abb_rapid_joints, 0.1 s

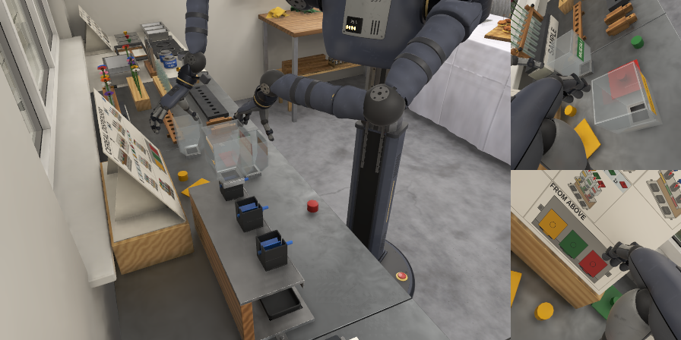R joints -42 110 -17 108 -5 -24 128, 401 -510 209, 0 0 -100, 95 -30 0, 96, tips 15 -25 115, 21 119 116, 4 120 117, -12 120 113, -28 117 92. L joints 56 -7 -92 85 64 -53 -13, 296 -246 220, 0 0 -100, 24 97 0, 96, tips 15 23 116, 21 -117 117, 4 -117 119, -12 -117 115, -28 -115 94. Torso joints 889. Base. Camera 1151 461 819, -63 -54 -56, -62 78 -5
T_ROB_R: MoveAbsJ [-41.6,110.2,-17.3,108.5,-4.5,-23.9,128.5], vmax, fine, tool0;
T_ROB_R: g_MoveTo 96.0;
T_ROB_R: Set_thumb [14.8,-25.5,115.4];
T_ROB_R: Set_index [20.8,119.4,115.8];
T_ROB_R: Set_middle [4.1,119.9,116.8];
T_ROB_R: Set_ring [-12.3,120.3,113.1];
T_ROB_R: Set_little [-28.5,117.0,92.2];
T_ROB_L: MoveAbsJ [56.4,-7.5,-92.4,85.4,64.3,-53.3,-12.7], vmax, fine, tool0;
T_ROB_L: g_MoveTo 96.0;
T_ROB_L: Set_thumb [14.7,23.0,116.5];
T_ROB_L: Set_index [20.9,-117.3,117.4];
T_ROB_L: Set_middle [3.9,-117.3,119.0];
T_ROB_L: Set_ring [-12.1,-117.4,115.0];
T_ROB_L: Set_little [-28.0,-114.8,94.5];
Set_torso [888.7];
Set_base [0.0,0.0,0.0];

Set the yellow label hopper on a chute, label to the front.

T_ROB_R: MoveAbsJ [-42.0,110.3,-16.9,108.4,-4.4,-23.9,128.4], vmax, fine, tool0;
T_ROB_R: Set_thumb [14.8,-25.6,115.3];
T_ROB_R: Set_index [20.8,118.8,115.3];
T_ROB_R: Set_middle [3.3,119.8,116.7];
T_ROB_R: Set_ring [-12.3,120.6,113.6];
T_ROB_R: Set_little [-28.2,117.4,91.6];
T_ROB_L: MoveAbsJ [54.8,-8.2,-93.3,84.7,62.2,-52.6,-12.1], vmax, fine, tool0;
T_ROB_L: Set_thumb [14.2,23.2,117.3];
T_ROB_L: Set_index [20.8,-117.9,117.4];
T_ROB_L: Set_middle [4.0,-117.4,118.9];
T_ROB_L: Set_ring [-12.1,-117.4,114.9];
T_ROB_L: Set_little [-28.0,-114.8,94.6];
